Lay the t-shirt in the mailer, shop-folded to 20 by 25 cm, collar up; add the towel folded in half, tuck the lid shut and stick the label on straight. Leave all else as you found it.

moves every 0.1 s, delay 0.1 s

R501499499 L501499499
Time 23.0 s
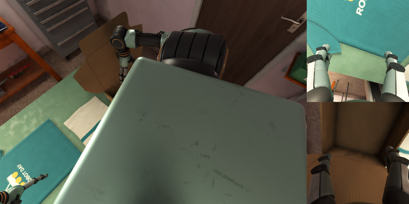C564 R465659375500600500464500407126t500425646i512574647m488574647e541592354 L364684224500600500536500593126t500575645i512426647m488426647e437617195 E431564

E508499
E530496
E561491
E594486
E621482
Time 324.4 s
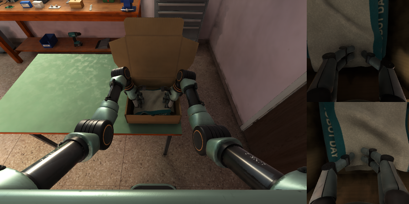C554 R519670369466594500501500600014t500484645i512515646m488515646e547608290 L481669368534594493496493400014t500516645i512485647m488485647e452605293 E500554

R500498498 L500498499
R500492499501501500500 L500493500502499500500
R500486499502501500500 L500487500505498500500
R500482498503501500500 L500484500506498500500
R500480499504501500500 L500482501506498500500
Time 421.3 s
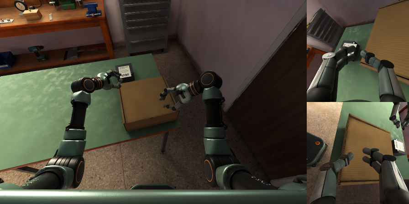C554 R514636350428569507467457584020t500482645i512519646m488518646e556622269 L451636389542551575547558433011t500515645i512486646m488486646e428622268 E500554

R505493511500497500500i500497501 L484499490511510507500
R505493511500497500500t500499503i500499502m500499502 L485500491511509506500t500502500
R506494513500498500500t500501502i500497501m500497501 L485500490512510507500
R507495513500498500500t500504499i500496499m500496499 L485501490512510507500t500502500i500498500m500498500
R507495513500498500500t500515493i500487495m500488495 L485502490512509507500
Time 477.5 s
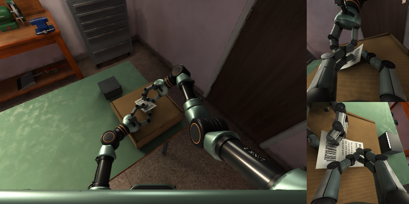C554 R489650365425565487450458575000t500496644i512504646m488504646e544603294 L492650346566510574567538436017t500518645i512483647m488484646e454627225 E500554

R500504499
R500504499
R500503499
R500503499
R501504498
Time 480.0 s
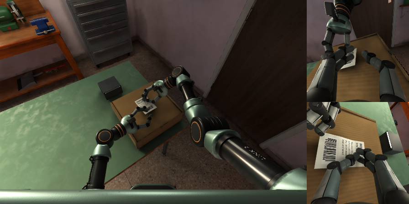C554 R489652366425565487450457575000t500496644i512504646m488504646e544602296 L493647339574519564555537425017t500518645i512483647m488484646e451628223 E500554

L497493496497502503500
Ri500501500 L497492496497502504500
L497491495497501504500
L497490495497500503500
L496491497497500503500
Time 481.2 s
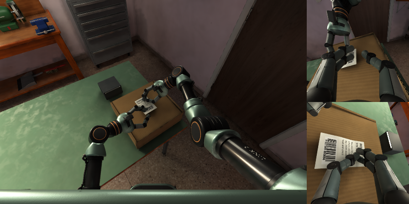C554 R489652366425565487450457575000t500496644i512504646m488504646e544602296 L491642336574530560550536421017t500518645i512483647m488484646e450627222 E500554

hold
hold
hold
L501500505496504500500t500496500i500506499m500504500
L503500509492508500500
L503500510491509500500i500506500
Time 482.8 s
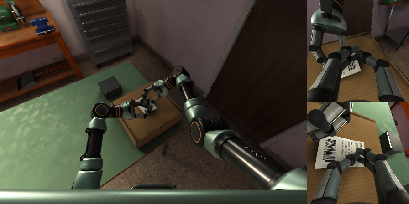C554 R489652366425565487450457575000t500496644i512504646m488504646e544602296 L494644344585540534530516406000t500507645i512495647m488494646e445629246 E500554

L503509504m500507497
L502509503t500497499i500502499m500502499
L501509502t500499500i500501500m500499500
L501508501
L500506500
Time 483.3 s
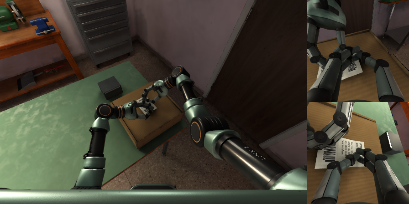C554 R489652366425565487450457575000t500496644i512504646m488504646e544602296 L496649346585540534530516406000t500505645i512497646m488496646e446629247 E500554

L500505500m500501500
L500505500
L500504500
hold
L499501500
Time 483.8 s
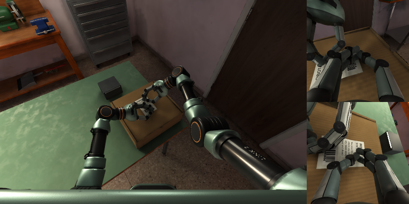C554 R489652366425565487450457575000t500496644i512504646m488504646e544602296 L496652347585540534530516406000t500506645i512497647m488496646e446629247 E500554

L500501500
L500501500
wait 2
L500500499
L499498499
L499495500
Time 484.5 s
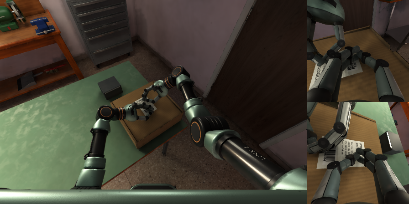C554 R489652366425565487450457575000t500496644i512504646m488504646e544602296 L496653346585540534530516406000t500506645i512497647m488496646e446629247 E500554

L498492500
L498490500
L498490499
L499493500
hold
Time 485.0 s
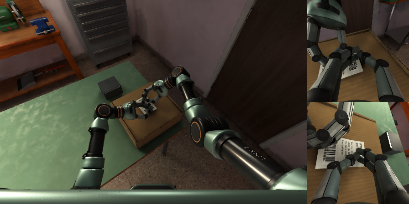C554 R489652366425565487450457575000t500496644i512504646m488504646e544602296 L495648346585540534530516406000t500506645i512497647m488496646e445629247 E500554

hold
L500500500
L499500499
L496503498
L493505496
L492505495
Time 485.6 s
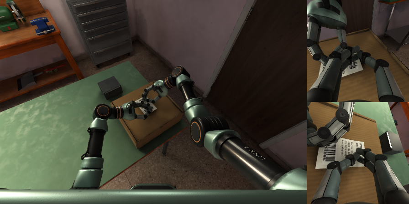C554 R489652366425565487450457575000t500496644i512504646m488504646e544602296 L494649346585540534530516406000t500506645i512497647m488496646e444629247 E500554

L492505495
L496508497
L499511499
R501503498 L500508500
R502500499 L500505500
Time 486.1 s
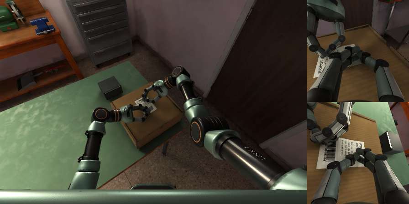C554 R489652366425565487450457575000t500496644i512504646m488504646e544602296 L492653344585539534530516406000t500506645i512497647m488496646e442629245 E500554

R502495500 L499505499499500501500m500501500
R503490501 L499504499
R505486501t500498500i500502500m500500499 L499499499
R508485501t500495501i500505500m500503500 L501494499
R511484502t500490501i500510500m500508500 L508491504
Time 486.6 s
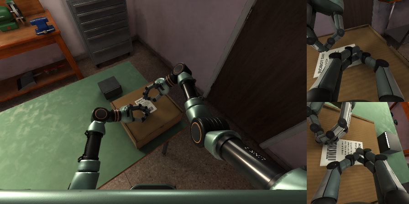C554 R491648366425565487450458576000t500495644i512504646m488504646e545603295 L492652344585540534530516406000t500506645i512497647m488496646e441629244 E500554

R515483502t500493501i500507501m500506501 L515491510
R518483503t500491501i500509501m500510501 L519496512
R518484502500500500500t500495500i500505500m500506500 L519501511
R518485502t500493500i500507500m500508500 L512507506
R516488501t500497500i500504500m500504500 L503510501
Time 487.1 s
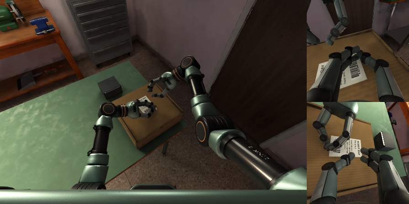C554 R498640368425565487450458576012t500484645i512514647m488513647e549603295 L499651349585540534530516406000t500506645i512497647m488496646e448628249 E500554

R515488500500501500500t500494500i500506500m500507500 L499508499
R516488500500502500500t500496500
R518489500500502500500t500494500i500506500m500507500
R519490500500502500500t500497500i500504500m500504500
R518491499501502499500t500494500i500507500m500506500 L499499499
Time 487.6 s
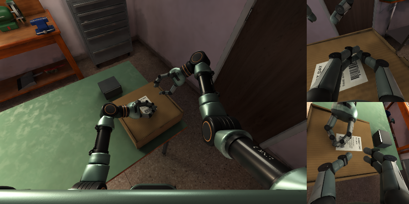C554 R509634369425565489452458577028t500477645i512522647m488522647e554603296 L500653350585540534530516406000t500506645i512497647m488496646e449628250 E500554

R518491499501503499500t500496500i500504500m500504500 L498494500
R518490498500503500500t500493500i500507500m500507500 L495491505
R519490497500503500500t500496500i500503500m500504500 L491491510
R520492497501504500500t500493500i500507500m500508500 L490497512
R521493497501504500500t500497500i500504500m500504500 L491502512
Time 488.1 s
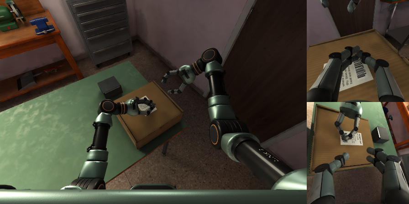C554 R519629368425566494456457579043t500469645i512529647m488529647e561606294 L497650353585540534530516406000t500506645i512497647m488496646e447628252 E500554

R521493496501504500500t500492500i500508500m500508500 L494506507
R520494496501504499500 L498509501
R513497497 L500507499
R504498498500501500500 L500505499
hold
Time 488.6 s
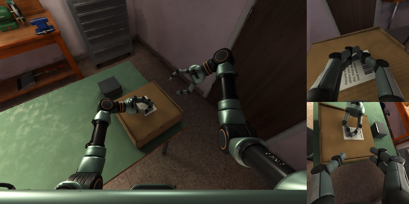C554 R528627367426567500461456581059t500461645i512537647m488537647e568608291 L495653356585540534530516406000t500506645i512497647m488496646e444627256 E500554

hold
hold
hold
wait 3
R499500501
hold
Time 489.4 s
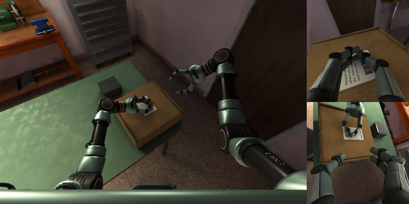C554 R528627368426567500461456581059t500461645i512537647m488538647e568608291 L495653356585540534530516406000t500506645i512497647m488497645e444627257 E500554

hold
hold
L500500498
L498495497
L492492493
L485491488
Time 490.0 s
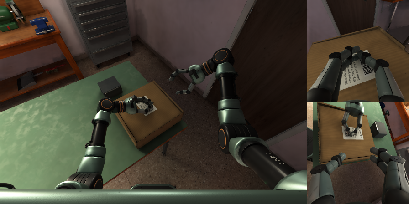C554 R528627368426567500461457581059t500461645i512537647m488538647e568608290 L495652355585540534530516406000t500506645i512497647m488496646e444627256 E500554

L482496485
L482502486
L489507492
L496509497
L500508499
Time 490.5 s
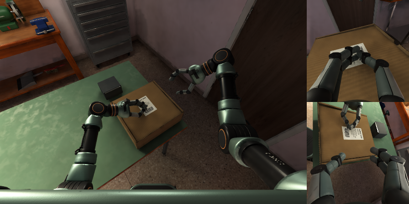C554 R528627368426567500461457581059t500461645i512537647m488538647e568608291 L487651350585541534530516406000t500506645i512497647m488496646e438628250 E500554

L501505499
hold
L501504499
L501500499
L500495500
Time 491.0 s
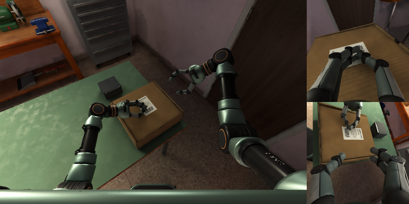C554 R528627368426567500461456581059t500461645i512537647m488538647e568608291 L487653350585540534530516406000t500506645i512497647m488496646e437628251 E500554

L497492505
L493491510
L490496512
L490502511
R500499499 L494506507
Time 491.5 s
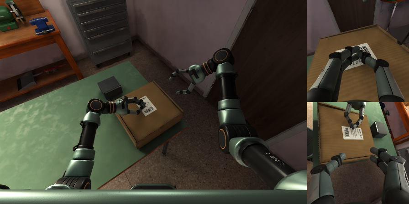C554 R528627368426567500461457581059t500461645i512537647m488538647e568608290 L485650353585540534530516406000t500506645i512497647m488496646e435627254 E500554

L498509502
L500506499
L500505498
hold
hold
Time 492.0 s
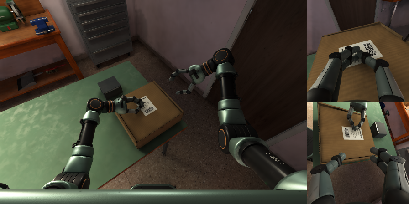C554 R528627368426567500461456581059t500461645i512537647m488538647e568608291 L483652356585540534530516406000t500506645i512497647m488496646e434627257 E500554

L500501499
L501496500
L508493505
L516491510
L520496511
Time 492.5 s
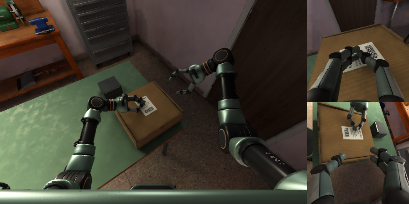C554 R528627368426567500461457581059t500461645i512537647m488538647e568608290 L485651357585540534530516406000t500506645i512497647m488496646e435627257 E500554

L519500511
L511502506
hold
hold
hold
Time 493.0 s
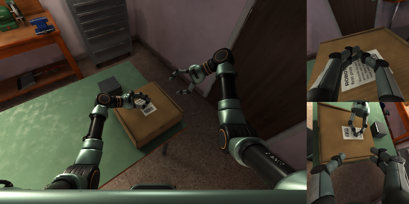C554 R528627367426567500461457581059t500461645i512537647m488538647e568608290 L492651361585540534530516406000t500506645i512497647m488496646e441625262 E500554

hold
hold
L499499499
hold
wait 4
L500504499
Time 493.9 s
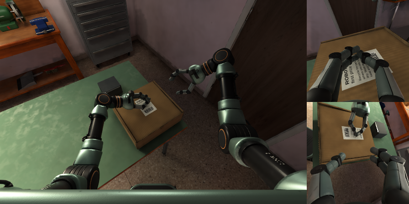C554 R528627368426567500461457581059t500461645i512537647m488538647e568608290 L491651361585540534530516406000t500506645i512497647m488496646e441625262 E500554

L500508499
L500506499
L500505498
hold
hold
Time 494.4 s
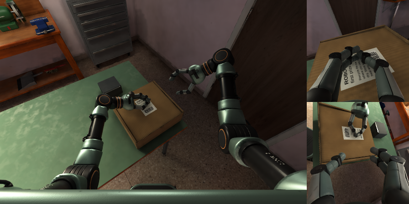C554 R528627368426567500461456581059t500461645i512537647m488538647e568608291 L491652362585540534530517406000t500506645i512497647m488496646e441625263 E500554

L500500498
L499496499
L496492505
L492491510
L490496512
L490501512
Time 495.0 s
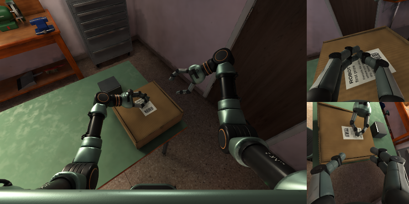C554 R528627368426567500461457581059t500461645i512537647m488538647e568608290 L490650364585540534530516406000t500506645i512497647m488496646e440625264 E500554

L494506507
L498508502
L500506499
L500505498
hold
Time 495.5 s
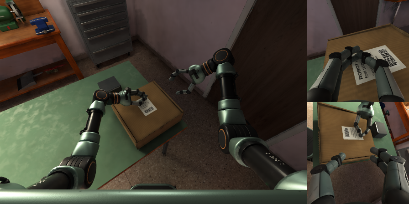C554 R528627368426567500461456581059t500461645i512537647m488538647e568608291 L487652368585540534530516406000t500506645i512497647m488497646e438623269 E500554

hold
L500501499
L499496497
L492493493
L484492488
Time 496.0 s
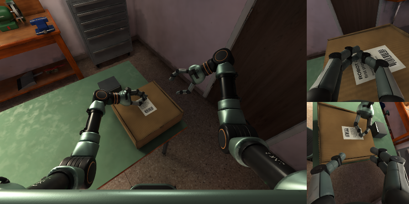C554 R528627368426567500461457581059t500461645i512537647m488538647e568608290 L487652367585540534530516406000t500506645i512497647m488497646e438623268 E500554

L481497485
L482501485
L489506491
L497508497
L500507500
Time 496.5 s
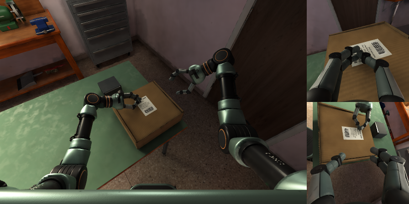C554 R528627368426567500461457581059t500461645i512537647m488538647e568608291 L479651362585540534530516406000t500506645i512497647m488496646e431625262 E500554

L500505499
hold
L500506499
hold
hold
L499500498
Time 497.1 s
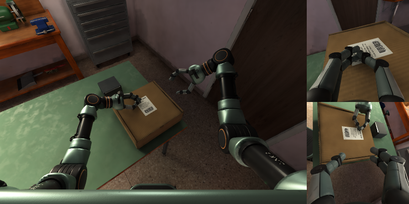C554 R528627368426567500461456581059t500461645i512537647m488538647e568608291 L479652362585539534530516406000t500506645i512497647m488497645e431625263 E500554

L499495497
L498489496
L496484494
L494482492t500500499i500499500m500499500
L493481491t500502500i500496500m500497500
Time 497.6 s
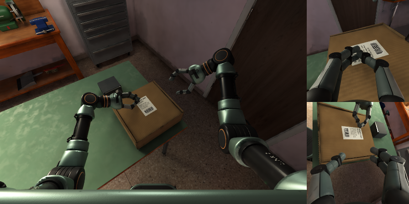C554 R528627367426567500461457581059t500461645i512537647m488538647e568608290 L477647360585541534530516406000t500506645i512497647m488496646e430625260 E500554

L490481489t500512501i500486500m500487501
L488481487t500505501i500494500m500495501
L487482485t500511500i500488500m500489500
L487484485t500503500i500497500m500496500
L487487486500500500500t500511500i500489500m500489500
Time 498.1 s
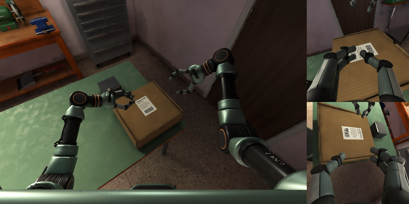C554 R528627368426567500461457581059t500461645i512537647m488538647e568608290 L472639354585541534530516406008t500514646i512488647m488488647e422625255 E500554

L487489487t500503500i500496500m500496500
L488490487500499501500t500510500i500489500m500489500
L488491487501498502500t500503500i500497500m500497500
L488491487501498502500t500511500i500489500m500489500
L488492487501498502500t500503500i500497500m500497500
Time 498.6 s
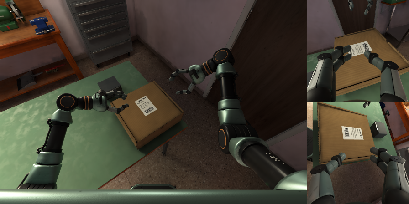C554 R528627368426567500461457581059t500461645i512537647m488538647e568608290 L465633348583542536531517407030t500524646i512477647m488477647e412623249 E500554

L488492487500497503500t500509500i500491500m500490500
L488492487500496504500t500503500i500497500m500497500
L488493487501496504500t500507500i500492500m500492500
L488493487501496504500t500503500i500497500m500497500
L488494487501496504500t500506500i500494500m500494500
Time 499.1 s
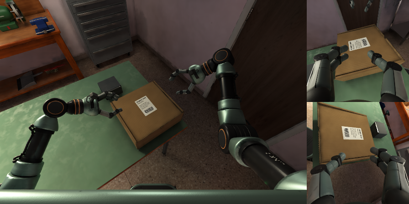C554 R528627368426567500461457581059t500461645i512537647m488538647e568608290 L458629341578547541536520409046t500532646i512469647m488469647e399618240 E500554

L488495486501495505500t500503500i500497500m500497500
L488496486501495506500t500504500i500496500m500496500
L488496486501495506500i500497500m500497500
L487497486501494506500
L489497487501494506500
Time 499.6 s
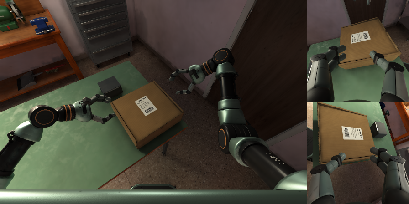C554 R528627368426567500461457581059t500461645i512537647m488538647e568608291 L450627334568554549543525413058t500538646i512463647m488463647e384606232 E500554

L494498492
L498499497
L500499499
hold
hold
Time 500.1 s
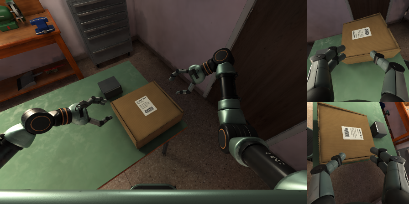C554 R528627368426567500461457581059t500461645i512537647m488538647e568608291 L447627331563557552545528415059t500539646i512462647m488462647e375596229 E500554

hold
L501498498
hold
hold
hold
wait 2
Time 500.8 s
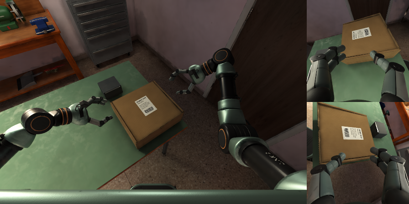C554 R528627368426567500461457581059t500461645i512537647m488538647e568608291 L448627331563557552545528415059t500539646i512462647m488462647e375596229 E500554

hold
hold
hold
hold
hold
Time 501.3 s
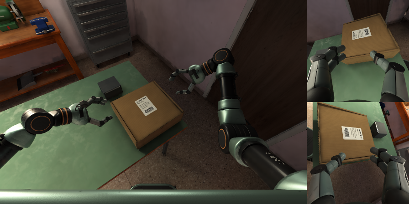C554 R528627368426567500461457581059t500461645i512537647m488538647e568608291 L448627331563557552545528415059t500539646i512462647m488462647e375596229 E500554

done
